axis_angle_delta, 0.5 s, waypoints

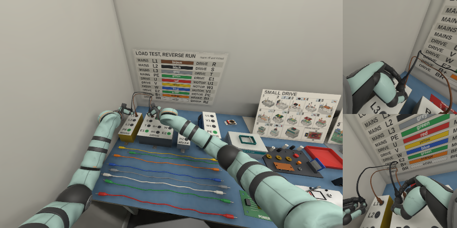R 662 55 157, 33 82 -47, 88 -45 -16, 2, tips 16 28 90, 17 48 91, 6 38 53. L 695 157 150, 52 -67 -53, -75 -66 8, 3, tips 13 -27 90, 16 -45 93, 6 -38 53. Base. Head -7 36. Camera 134 -10 602, 74 -10 -66, -12 -99 1

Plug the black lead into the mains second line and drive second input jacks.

right position: 0.2 0.0 -2.6; rotation: -0.27 -0.96 0.02 11.9; gripper: 0.0; thumb: 0.0 0.8 -0.3; index: -0.1 -0.8 -0.4; middle: 0.0 0.1 -0.1
left position: 0.1 0.1 -2.6; rotation: -0.26 -0.96 0.07 12.7; gripper: 0.0; thumb: 0.3 -1.4 -0.7; index: 0.3 1.5 -1.1; middle: 0.0 0.0 0.0
base: 0.0 0.0 0.0
